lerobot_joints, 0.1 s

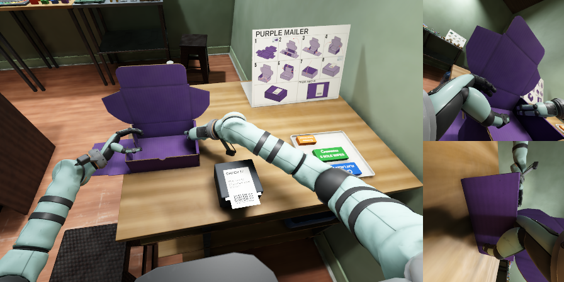R joints 43 28 -42 84 65 -45 -48, 575 -43 850, 65 5 -76, 1 100 8, 10, tips 16 29 104, 18 50 104, 4 52 104. L joints 23 26 -11 76 129 -50 4, 541 145 897, 0 -99 -15, -99 2 -11, 51, tips 13 -8 104, 18 -70 105, 3 -71 105. Torso joints 267. Base. Head -10 46. Camera 116 -13 1388, 61 -12 -78, -17 -99 2
{"right_j1.pos": 43.3, "right_j2.pos": 28.3, "right_j3.pos": -41.8, "right_j4.pos": 84.3, "right_j5.pos": 64.8, "right_j6.pos": -45.2, "right_j7.pos": -48.5, "right_grip.pos": 12, "right_thumb_x.pos": 15.7, "right_thumb_y.pos": 29.0, "right_thumb_z.pos": 103.7, "right_index_x.pos": 17.7, "right_index_y.pos": 50.4, "right_index_z.pos": 104.0, "right_middle_x.pos": 3.7, "right_middle_y.pos": 52.2, "right_middle_z.pos": 104.5, "left_j1.pos": 22.9, "left_j2.pos": 26.4, "left_j3.pos": -11.2, "left_j4.pos": 76.0, "left_j5.pos": 128.9, "left_j6.pos": -50.0, "left_j7.pos": 4.3, "left_grip.pos": 63, "left_thumb_x.pos": 12.9, "left_thumb_y.pos": -7.7, "left_thumb_z.pos": 104.0, "left_index_x.pos": 17.9, "left_index_y.pos": -70.5, "left_index_z.pos": 105.1, "left_middle_x.pos": 3.2, "left_middle_y.pos": -71.3, "left_middle_z.pos": 105.4, "t1.pos": 266.8, "forward.pos": 0.0, "left.pos": 0.0, "turn_left.pos": 0.0, "pan.pos": -9.9, "tilt.pos": 45.9}

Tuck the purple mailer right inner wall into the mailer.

{"right_j1.pos": 44.8, "right_j2.pos": 28.1, "right_j3.pos": -42.7, "right_j4.pos": 81.3, "right_j5.pos": 68.9, "right_j6.pos": -46.8, "right_j7.pos": -48.8, "right_grip.pos": 10, "right_thumb_x.pos": 12.7, "right_thumb_y.pos": 27.0, "right_thumb_z.pos": 104.7, "right_index_x.pos": 17.7, "right_index_y.pos": 48.9, "right_index_z.pos": 104.9, "right_middle_x.pos": 3.7, "right_middle_y.pos": 49.0, "right_middle_z.pos": 105.3, "left_j1.pos": 23.3, "left_j2.pos": 26.4, "left_j3.pos": -11.4, "left_j4.pos": 75.0, "left_j5.pos": 129.3, "left_j6.pos": -50.4, "left_j7.pos": 4.9, "left_grip.pos": 63, "left_thumb_x.pos": 12.6, "left_thumb_y.pos": -8.1, "left_thumb_z.pos": 104.4, "left_index_x.pos": 17.6, "left_index_y.pos": -71.0, "left_index_z.pos": 105.1, "left_middle_x.pos": 0.3, "left_middle_y.pos": -72.3, "left_middle_z.pos": 105.2, "t1.pos": 265.8, "forward.pos": 0.1, "left.pos": -0.1, "turn_left.pos": 0.0, "pan.pos": -9.9, "tilt.pos": 45.9}
